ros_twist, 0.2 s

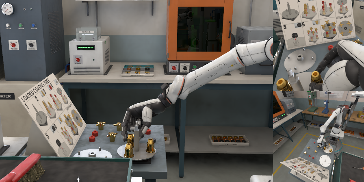R 667 -103 60, 28 56 -78, 89 -46 -1, 13, tips 23 43 177, 22 90 178, 9 64 89, -15 61 80, -31 60 72. Base. Camera 567 1136 588, 6 -96 -26, -100 -6 0

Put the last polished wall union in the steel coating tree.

twist: {linear: {x: -0.001, y: 0.000, z: 0.003}, angular: {x: 0.00, y: 0.00, z: 0.00}}
gripper: {position: 0.015}
thumb: {thumb_x: -0.002, thumb_y: -0.011, thumb_z: 0.001}
index: {index_x: -0.002, index_y: 0.007, index_z: 0.002}
middle: {middle_x: 0.000, middle_y: 0.000, middle_z: 0.000}
ring: {ring_x: 0.000, ring_y: 0.000, ring_z: 0.000}
little: {little_x: 0.000, little_y: 0.000, little_z: 0.000}
cmd_vel: {linear: {x: 0.000, y: 0.000}, angular: {z: 0.00}}
